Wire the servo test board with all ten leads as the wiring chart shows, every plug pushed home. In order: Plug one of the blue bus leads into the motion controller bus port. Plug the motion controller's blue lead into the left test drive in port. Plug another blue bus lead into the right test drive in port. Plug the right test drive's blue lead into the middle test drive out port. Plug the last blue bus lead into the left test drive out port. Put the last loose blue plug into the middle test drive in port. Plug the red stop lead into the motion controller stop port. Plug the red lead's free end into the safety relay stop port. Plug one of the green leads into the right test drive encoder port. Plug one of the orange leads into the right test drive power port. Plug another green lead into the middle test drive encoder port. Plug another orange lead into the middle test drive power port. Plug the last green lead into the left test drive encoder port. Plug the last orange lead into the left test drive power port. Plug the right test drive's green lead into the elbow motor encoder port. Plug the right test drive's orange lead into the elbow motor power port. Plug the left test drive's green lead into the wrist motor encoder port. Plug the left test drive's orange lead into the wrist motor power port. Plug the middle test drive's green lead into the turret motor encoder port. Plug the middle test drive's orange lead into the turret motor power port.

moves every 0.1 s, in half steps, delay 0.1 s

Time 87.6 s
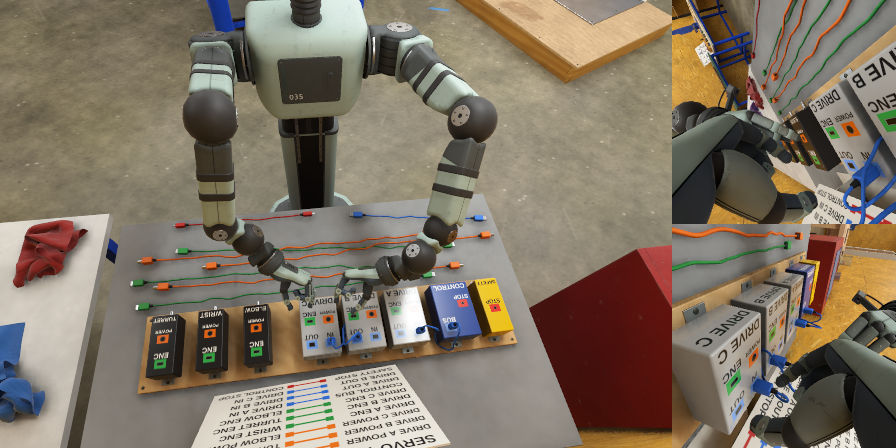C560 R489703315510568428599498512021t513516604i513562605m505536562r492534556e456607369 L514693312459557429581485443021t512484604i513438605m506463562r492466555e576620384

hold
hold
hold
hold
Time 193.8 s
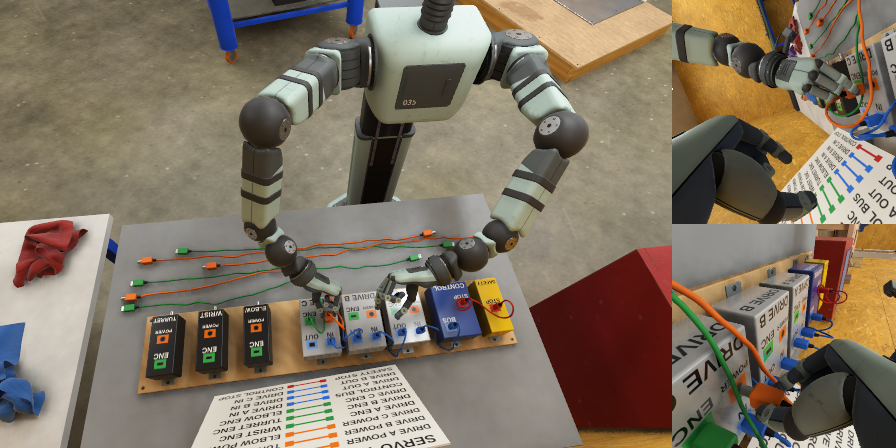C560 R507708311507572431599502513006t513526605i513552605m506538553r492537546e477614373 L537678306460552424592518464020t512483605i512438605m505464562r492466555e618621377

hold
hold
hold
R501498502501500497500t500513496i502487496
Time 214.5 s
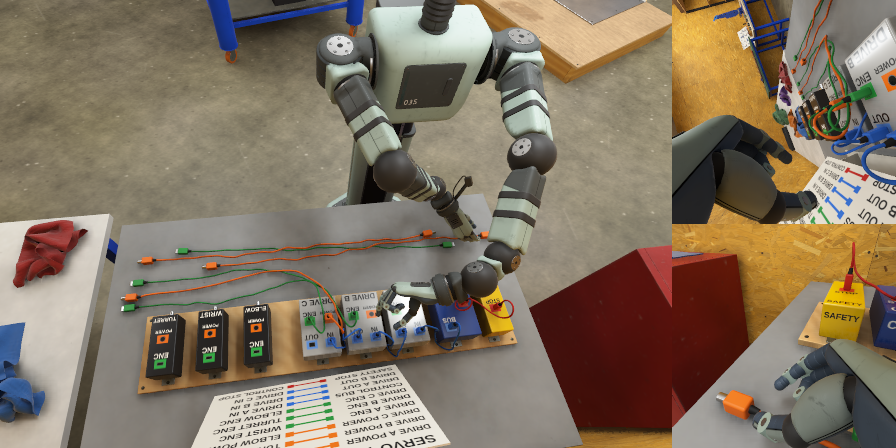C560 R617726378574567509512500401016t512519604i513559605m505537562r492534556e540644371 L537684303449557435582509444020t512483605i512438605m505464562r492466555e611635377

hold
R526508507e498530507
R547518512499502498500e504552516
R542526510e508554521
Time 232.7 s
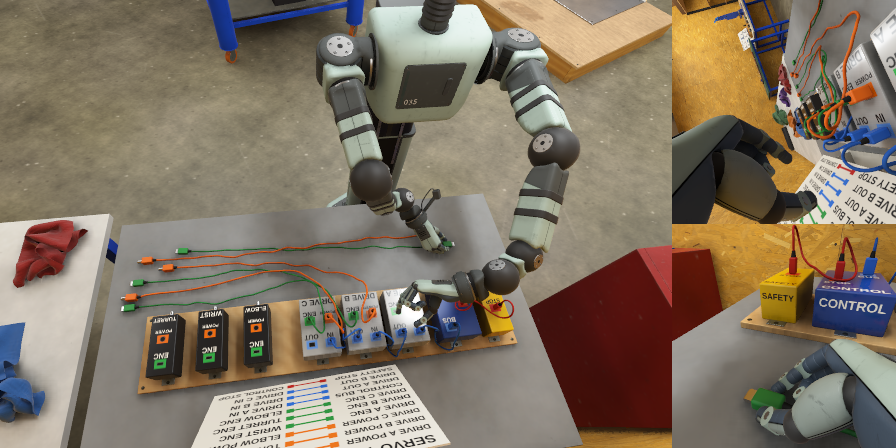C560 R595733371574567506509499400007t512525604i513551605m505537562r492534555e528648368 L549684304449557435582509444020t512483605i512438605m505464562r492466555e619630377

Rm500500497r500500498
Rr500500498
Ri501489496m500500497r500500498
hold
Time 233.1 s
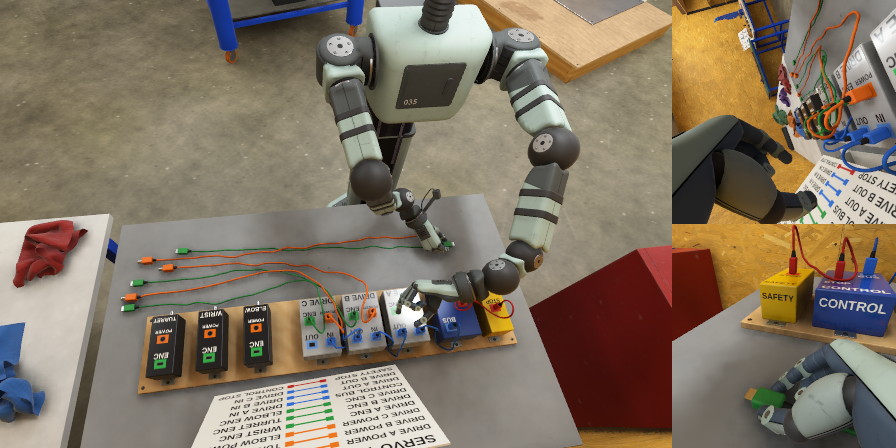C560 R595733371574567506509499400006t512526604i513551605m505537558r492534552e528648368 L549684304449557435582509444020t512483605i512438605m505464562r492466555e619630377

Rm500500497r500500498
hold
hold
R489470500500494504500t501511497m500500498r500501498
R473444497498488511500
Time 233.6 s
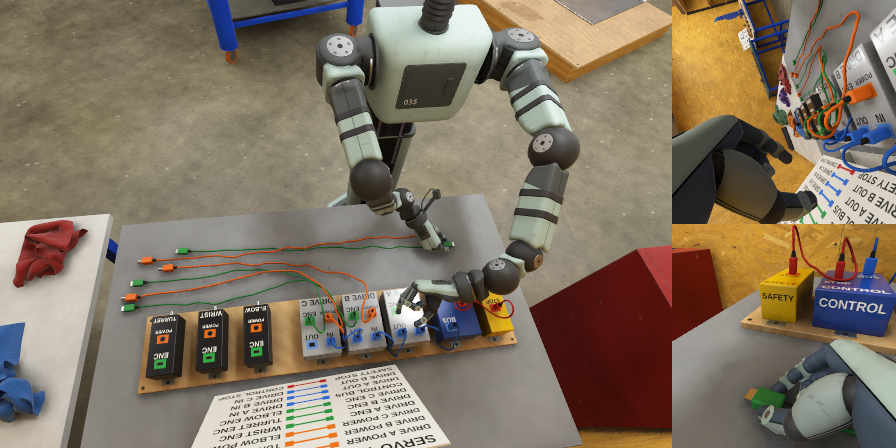C560 R595733371574567506509499400006t512526604i513551605m505537555r492534549e528648368 L549684304449557435582509444020t512483605i512438605m505464562r492466555e619630377

R441440491491478521500
R409450486483468528500
R388458483478464532500t501510497m500501499r500501499
R382464483478462532500i501490497
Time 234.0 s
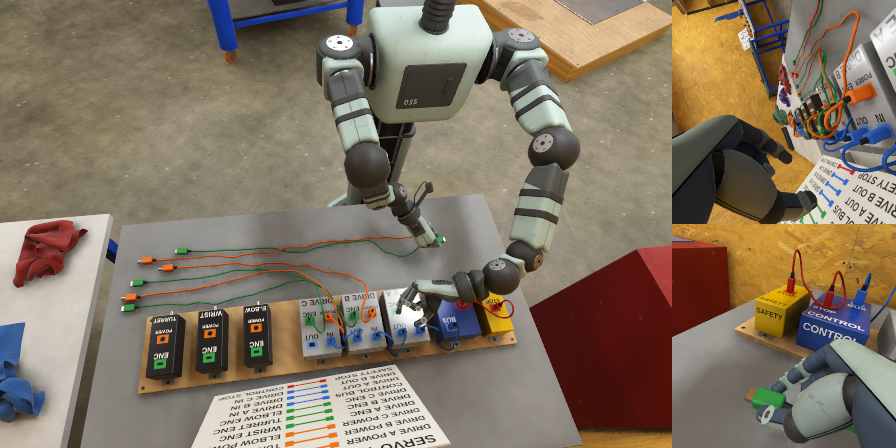C560 R583722369562577512524495403006t512526604i513551605m505537553r492535548e523630364 L549684304449557435582509444020t512483605i512438605m505464562r492466555e619631377

R381468481476462533500
R380468482477462535500
R382468483477462535500
R382468483477460535500
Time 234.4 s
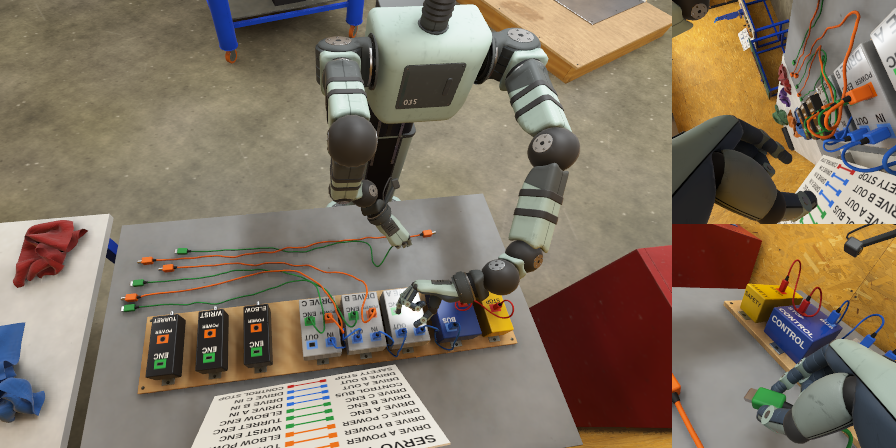C560 R557715365538592511552489415006t512526604i513552605m505538552r492536547e514613365 L548684304449557435582509444020t512483605i512438605m505464562r492466555e619630377

R380468484477460535500
R384468482475460535500 L504498505
R399466472471458535500 L508498505
R423464457468456534500 L517498506
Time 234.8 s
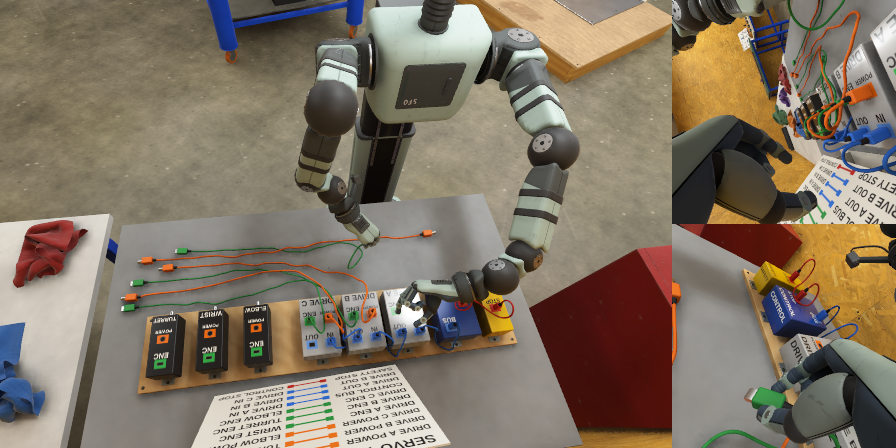C560 R530709361511599501576492436006t512526604i513552605m505538552r492536547e505599370 L548684304449557435582509444020t512483605i512438605m505464562r492466555e620630377

R467464431462454530500 L528498506
R514464413457454523500 L537498507
R544466404457456516500 L540498508
R562470404458458514500 L540498510
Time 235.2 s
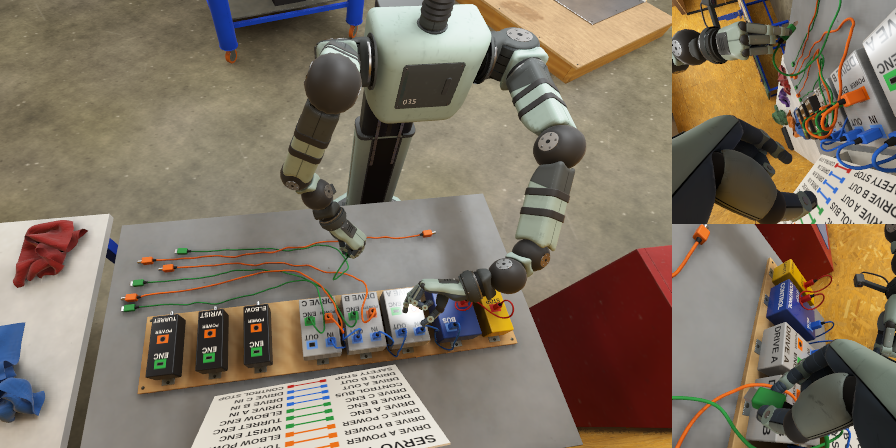C560 R521701346494596474594497466006t512526604i513552605m505538552r492536547e507592374 L553684305450557435582509444020t512483605i512438605m505464562r492466555e623629377

R578482412461460511500 L538498509
R589494425466466507500 L533498509e527502504
R595514440471472503500 L527498509
R588530456475476501500 L523496508
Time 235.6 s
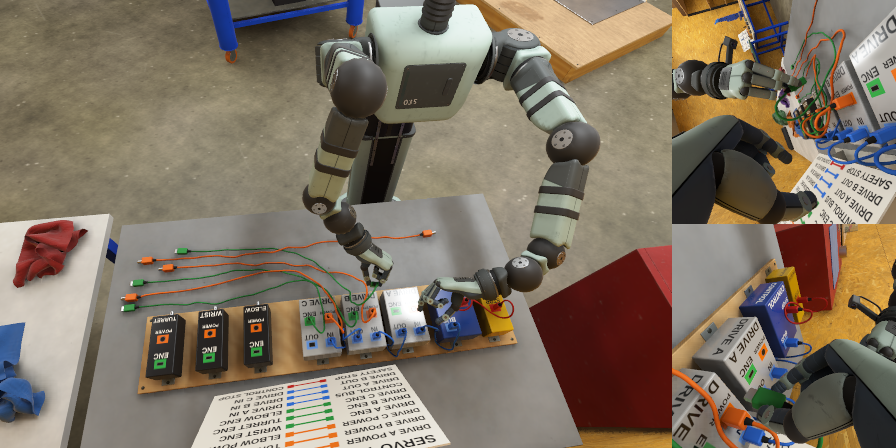C560 R537697325498585447600500495006t512526604i513552605m505538552r492536547e518594373 L561684306450557435582509444020t512483605i512438605m505464562r492466555e629627378

R558544471478480500500
R522546485482484498500
R500530496490490497500 L497500503
R496510500
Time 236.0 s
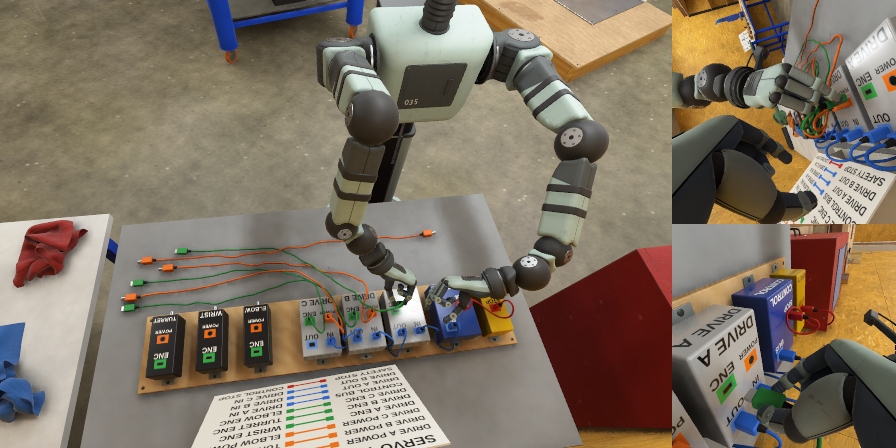C560 R550705318507576435599501511006t512526604i513552605m505538552r492536547e522606368 L565684306449557435582509444020t512483605i512438605m505464562r492466555e631626378

hold
hold
hold
L501498504
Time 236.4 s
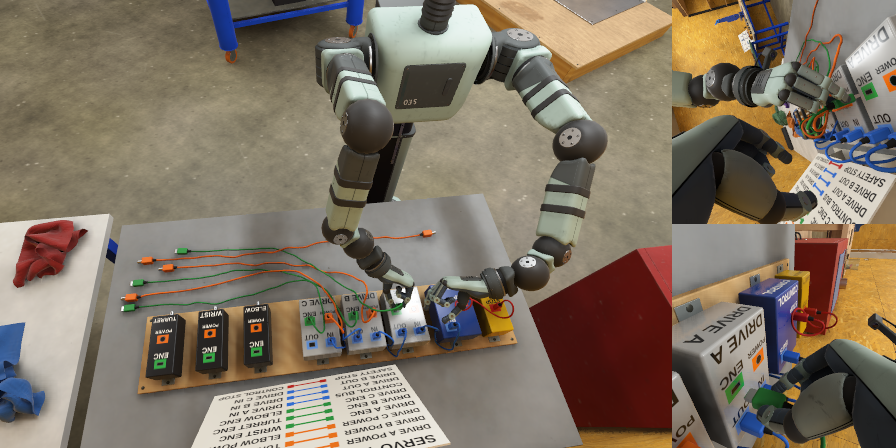C560 R550706317508575434599500513006t512526604i513552605m505538552r492536547e521608367 L564684306449557435582509444020t512483605i512438605m505464562r492466555e631626378

hold
R501498502
hold
hold
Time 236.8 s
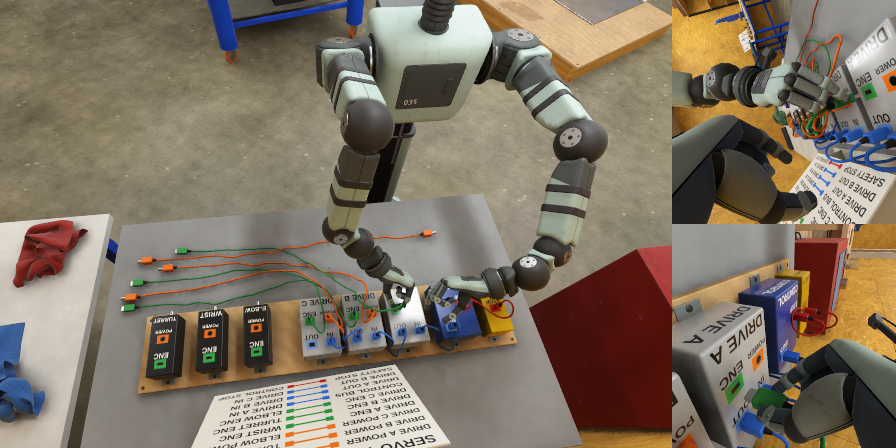C560 R550706317508575434599500512006t512526604i513552605m505538552r492536547e521608367 L564684306449557435582509444020t512483605i512438605m505464562r492466555e631626378

R501498502
hold
R501504502
R501516502499498498500
R499518503
R499510503499500498500
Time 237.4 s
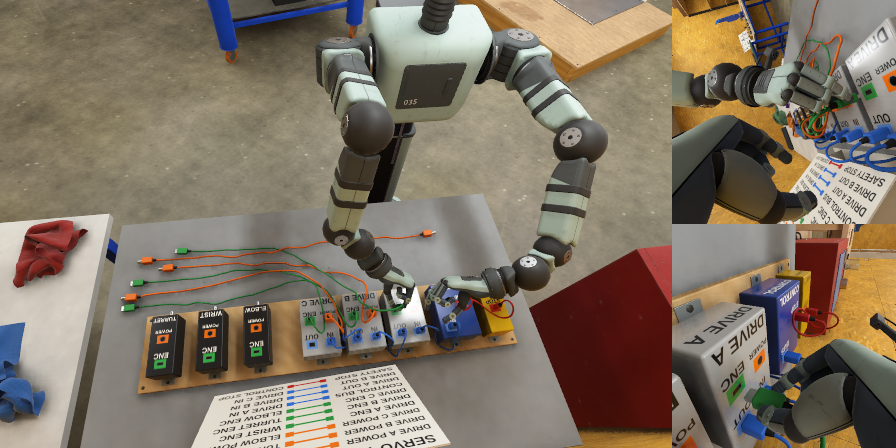C560 R550708317509575434599500513006t512526604i513552605m505538552r492536547e521610367 L564684306449557435582509444020t512483605i512438605m505464562r492466555e631626378

hold
hold
R500498504
hold
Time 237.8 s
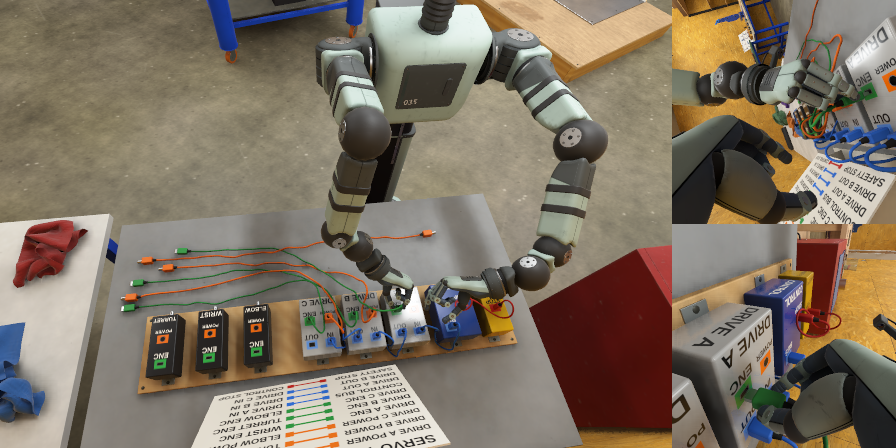C560 R550709317510574434599499513006t512526604i513552605m505538552r492536547e520611366 L564684306450557435582509444020t512483605i512438605m505464562r492466555e631626378

Rt501512497i502487496
R501498502502498499500
R501500504t501513496
R500504504
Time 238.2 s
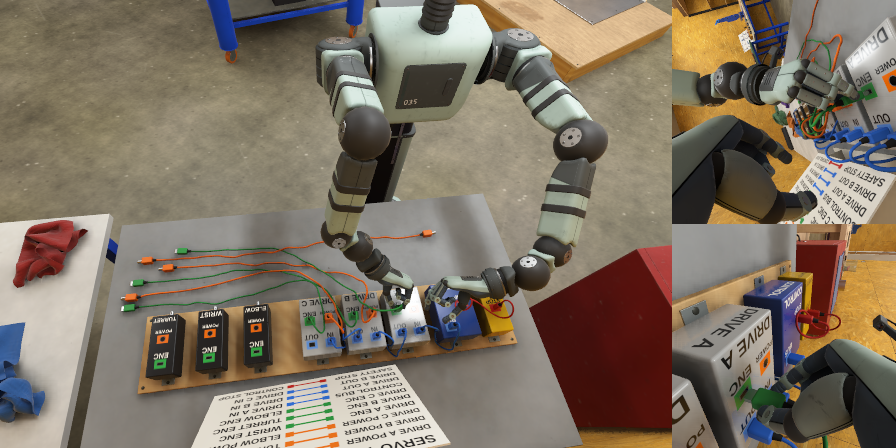C560 R550709317510575435599498514006t512526604i513551605m505538552r492536547e520611366 L564684306449557435582509444020t512483605i512438605m505464562r492466555e631626378

R499506503
R501508502
R501506502
hold
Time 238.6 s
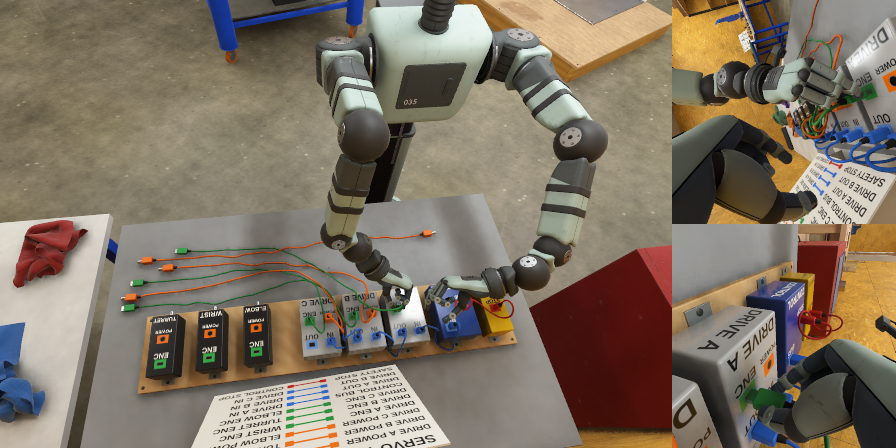C560 R550711317510575434599498514006t511526604i513551606m505538552r492536547e520613366 L564684306450557435582509444020t512483605i512438605m505464562r492466555e631626378

R499504503
hold
hold
R496508501t504521492i504478490m500500501r500500501
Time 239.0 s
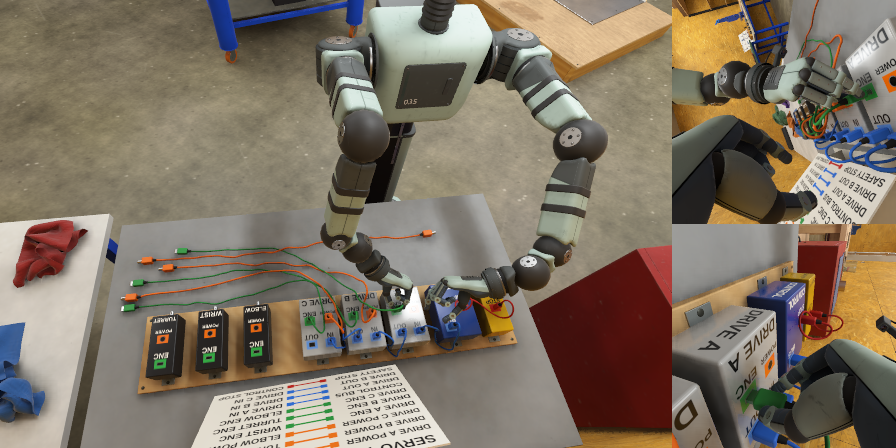C560 R550711317511575434599498514006t511526604i513552606m505538552r492536547e520613366 L564684306449557435582509444020t512483605i512438605m505464562r492466555e631626378

R492514501t506532484i507468481
R490518502t507535481i508465478
R487520501
R487518501i508464478r500500499
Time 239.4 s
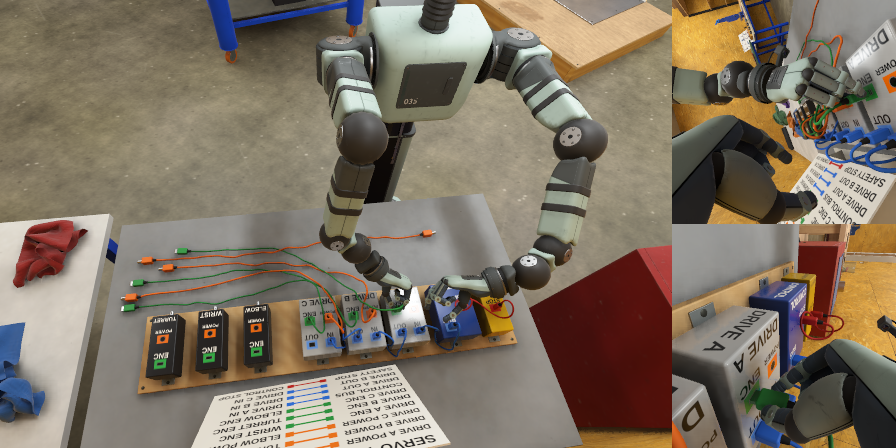C560 R550712317511574434599498514004t510528603i513552605m505538553r492536548e519614365 L565684307449557435582509444020t512483605i512438605m505464562r492466555e631626378

Rt509533482i508464478
Rt509532483
hold
hold
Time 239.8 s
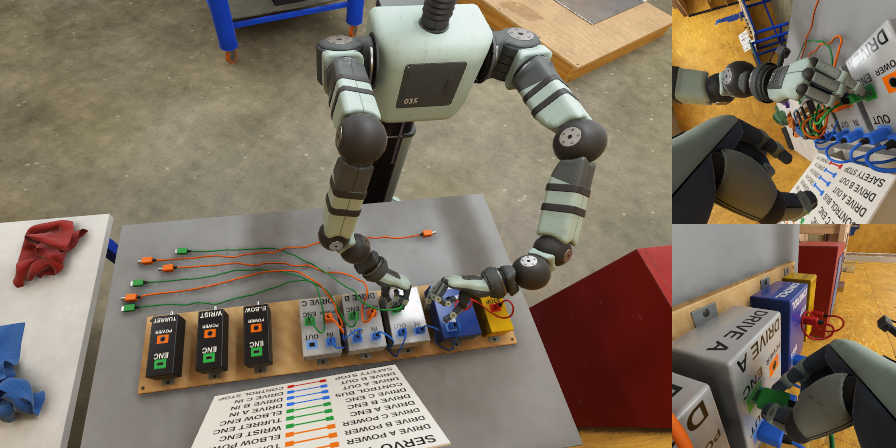C560 R550712317512574434599497514004t510529603i513553605m505538553r492536547e519615365 L565684307449557435582509444020t512483605i512438605m505464562r492466555e631627378

R489516500
R487516499
R483520500
R478526500
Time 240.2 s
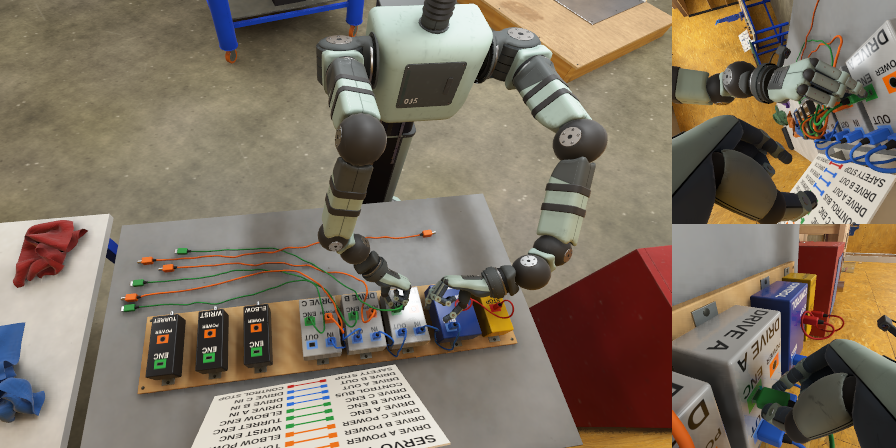C560 R550712317512574434599497514003t510529603i513553606m505538553r492536547e519615365 L565684307449557435582509444020t512483605i512438605m505464562r492466555e631627378

R476532499t507532482m500500499
R476530499
R477528500
R480524499
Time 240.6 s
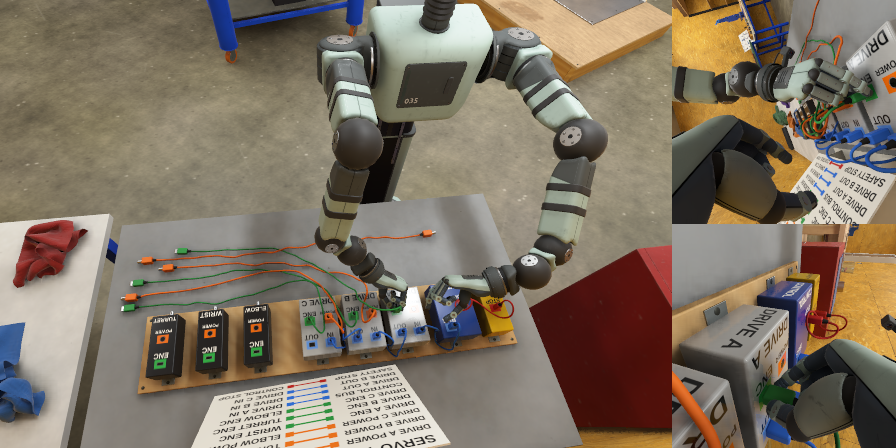C560 R548714317512574434599497514001t508535601i512558606m506538552r492536547e517618365 L565684307449556435582509444020t512483605i512438605m505464562r492466555e631627378

Rt508526486i509457477
hold
R487520501t507519490i507465485
R494512500t503506497i502487497
R501502502t500499500i500500501
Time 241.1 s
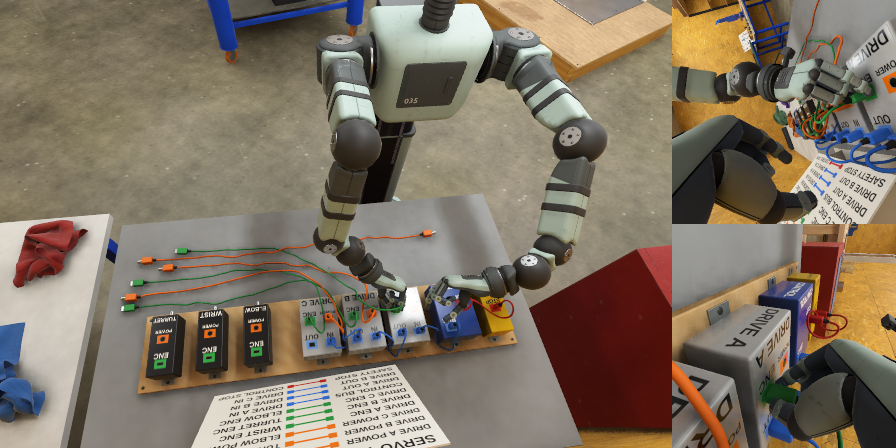C560 R548714317512574434599496514000t507536601i512560606m506538552r492536547e517618364 L565684307449557435582509444020t512483605i512438605m505464562r492466555e631627378

R507496502i500501500
R512488504t501500500
R514484503t501500499i500501499
R513486506t500499499i500503499
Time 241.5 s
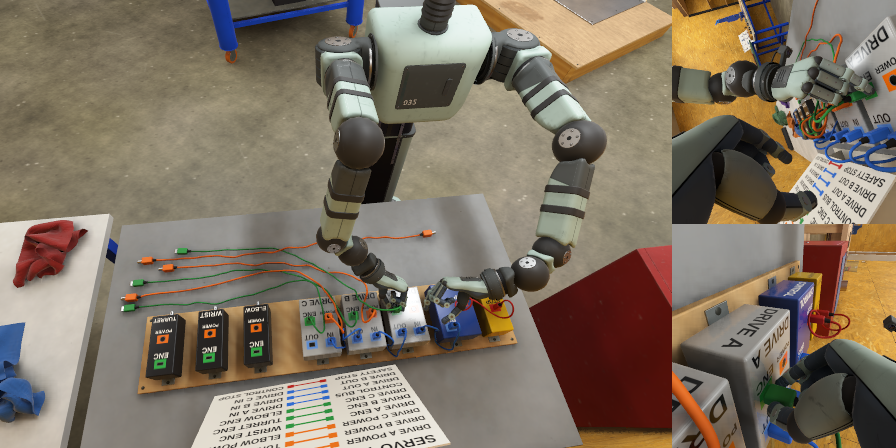C560 R548714317510575435599498514004t508532601i512561606m506538552r492536547e519616365 L564684306449557435582509444020t512483605i512438605m505464562r492466555e631627378

R510490505500500500500t500492500i500505499m500499503r500499502
Rt503488502i501504500m500498506r500499504
Rt504487502i501500500m500499507r500500505
Rt504490502i501498500m500499506r500499505
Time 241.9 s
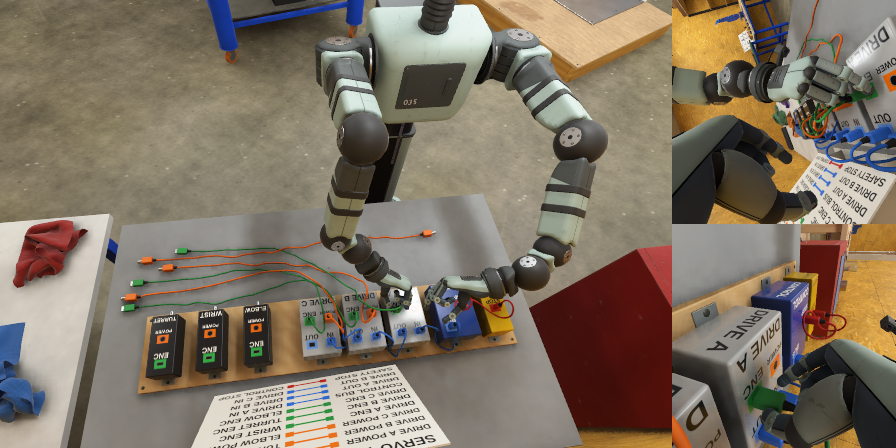C560 R550712317510575435599498514015t509524602i512565605m506537555r492535548e520614366 L564684306450557435582509444020t512483605i512438605m505464562r492466555e631626378

Rt502497501i500497500m500500504r500499504
Rm500500503r500499504
hold
hold
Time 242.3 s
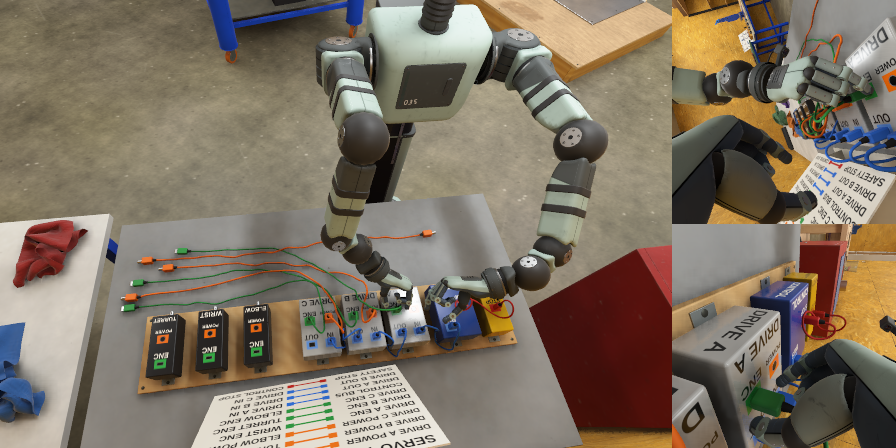C560 R550712317510575435599498514021t513516604i512563606m506536562r492534555e520614366 L564684306450557435582509444020t512483605i512438605m505464562r492466555e631626378

R500498504
hold
hold
hold
R497478520
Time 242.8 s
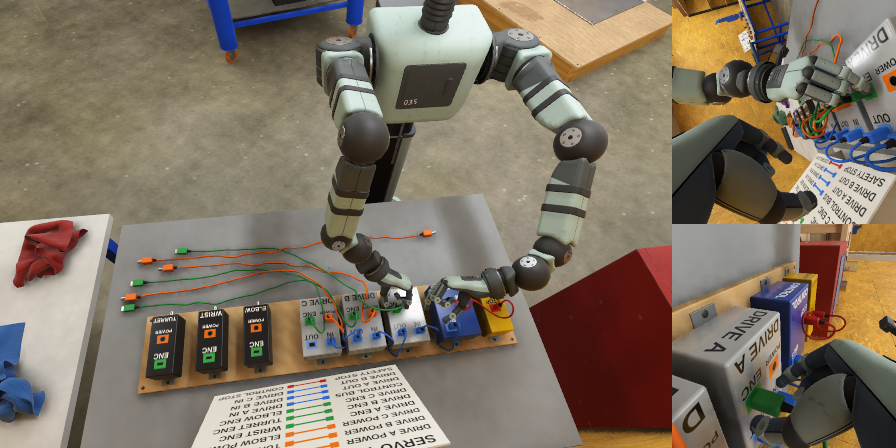C560 R550712317510575435599498514021t513516604i512562606m506536562r492534556e520614366 L564684306449557435582509444020t512483605i512438605m505464562r492466555e631626378

R495458543502502499500
R501452559514514497500
R511458567529526493500
R521474565541536491500
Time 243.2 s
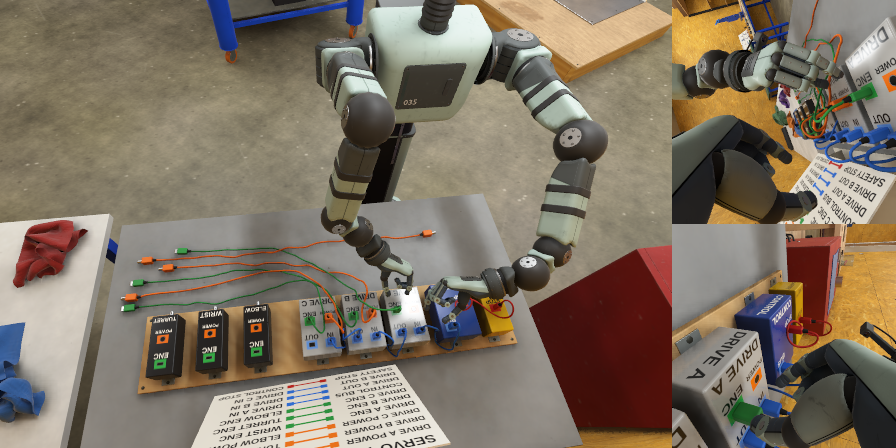C560 R550704327507579439600496506021t513516604i512562606m506536562r492534556e521605368 L564684306449557435582509444020t512483605i512438605m505464562r492466555e631626378

R527490558548544490500t500501500i500497500
R529496558551546489500t500503500i500495499
R526498556551546487500t501515497i502484496m500500499r500500498
R525502559549548483500t500502500i500499500m500501500r500499500e518486514
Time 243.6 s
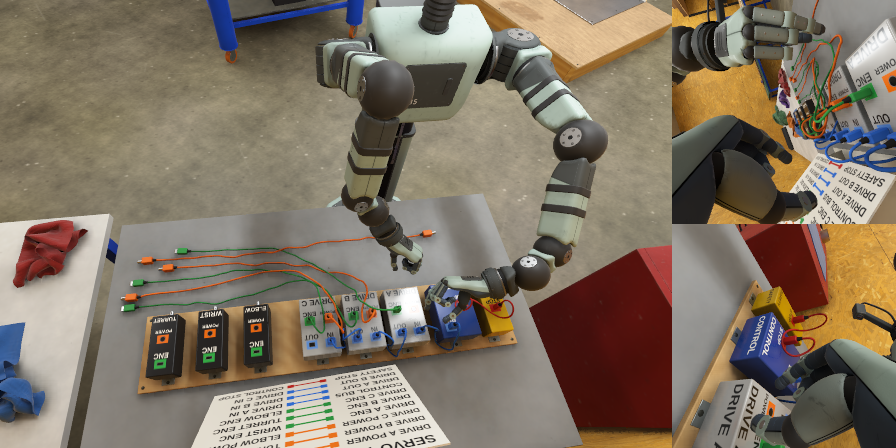C560 R556703340500595470596491473017t513518604i513559605m506536562r492534556e527595374 L564684306449557435582509444020t512483605i512438605m505464562r492466555e631626378

R525508561550548479500t500509498i501492498r500500499e510498505
R526514563546546476500t499495502i499507502r500500501e495510491
R524520563545546472500t500496501e481524479
R523526566541546467500
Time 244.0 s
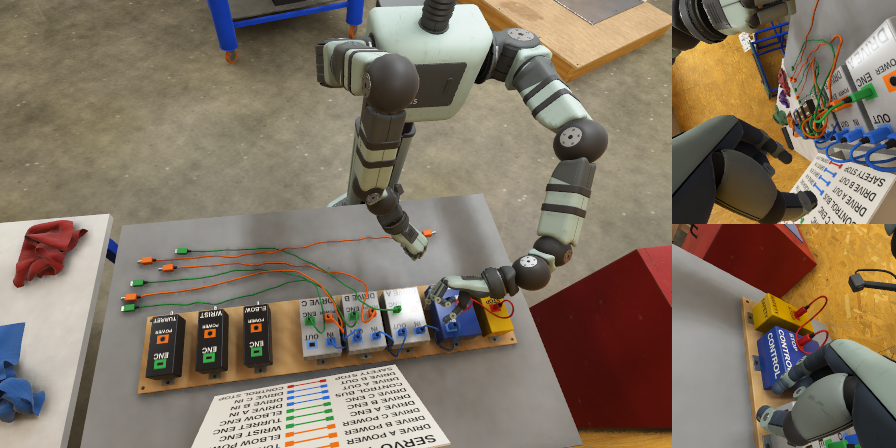C560 R562705354512599503579492439010t513524604i513555605m506537562r492534555e529593376 L564684306449557435582509444020t512483605i512438605m505464562r492466555e631626378

R525532570537548462500
R525536570534546459500t500499500
R525540570531546458500
R521546567529546459500
